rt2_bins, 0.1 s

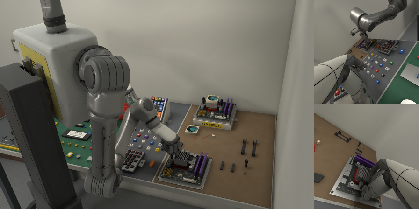R 338 -178 65, 1 -1 -100, 26 -97 1, 1, tips 18 38 122, 19 63 123, 7 49 68, -11 47 61. L 379 194 132, 0 -1 -100, -14 99 -1, 104, tips 9 10 133, 25 -112 135, 7 -113 135, -11 -113 131. Base. Camera -307 -903 880, 54 67 -51, 75 -66 -7

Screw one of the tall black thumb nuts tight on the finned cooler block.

0 128 128 129 128 127 168 250 128 128 128 128 128 128 128 128 128 128 128 128 128 128 128 128 128 128 0 128 128 128 128 128 128 128 128 128 128 128 128 128 128 128
